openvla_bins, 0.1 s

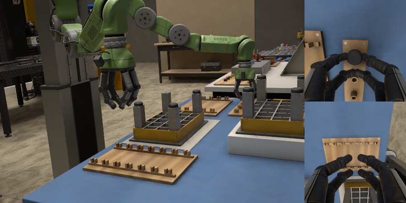R -86 3 909, 7 98 21, -89 -3 46, 10, tips 18 -13 146, 18 13 147, -18 13 146, -18 -13 146. L 446 -15 1586, 7 98 21, 89 3 -46, 25, tips 19 19 147, 18 -22 147, -18 -5 141, -18 5 141. Base. Camera 385, -7 -97 -21

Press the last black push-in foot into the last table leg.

128 128 128 128 128 128 20 128 128 128 128 128 128 128 128 128 128 128 128 128 127 128 128 128 128 20 128 129 129 128 128 128 128 127 129 128 129 129 128 128 128
